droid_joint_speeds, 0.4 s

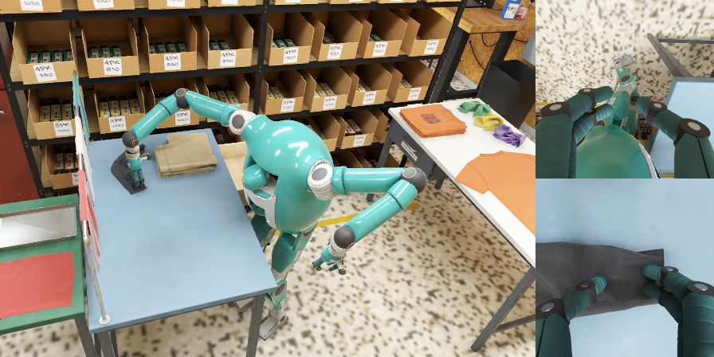R joints 45 88 -55 85 95 -68 -75, 408 -534 825, 0 2 -100, 14 99 2, 42, tips 0 -30 145, 12 29 147, -12 29 147. L joints 74 138 -88 138 -63 65 -17, 162 415 961, -11 -23 -97, 91 -41 0, 27, tips 0 23 146, 12 -21 147, -12 -21 147. Torso joints 475. Base. Camera 1125 980 2279, -55 -52 -65, -74 66 10

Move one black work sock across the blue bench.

[-0.01, -0.03, -0.01, -0.03, -0.02, 0.02, -0.01, 0.67, 0.000, 0.000, 0.000, 0.000, 0.000, 0.000, 0.000, 0.000, 0.000, 0.00, 0.00, 0.00, 0.00, 0.00, 0.00, 0.01, 0.79, 0.000, 0.000, 0.000, 0.000, 0.000, 0.000, 0.000, 0.000, 0.000, 0.000, 0.000, 0.000, 0.000]
